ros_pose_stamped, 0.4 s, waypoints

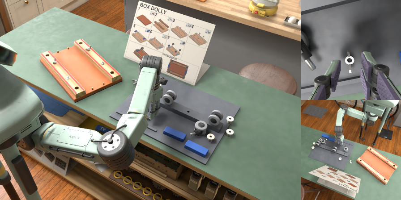R 648 -200 938, 0 0 -100, -9 -100 0, 30. Base. Camera -69 -778 1894, 56 45 -69, 65 -76 2
pose: {position: {x: 0.6480, y: -0.1996, z: 0.9383}, orientation: {x: -0.999, y: 0.044, z: -0.002, w: 0.001}}
gripper: {position: 0.0304}
base: {forward: 0.0000, left: 0.0000, turn_left: 0.000}

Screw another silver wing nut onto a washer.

pose: {position: {x: 0.6479, y: -0.1967, z: 0.9086}, orientation: {x: -1.000, y: -0.002, z: -0.002, w: 0.001}}
base: {forward: 0.0001, left: -0.0001, turn_left: 0.000}
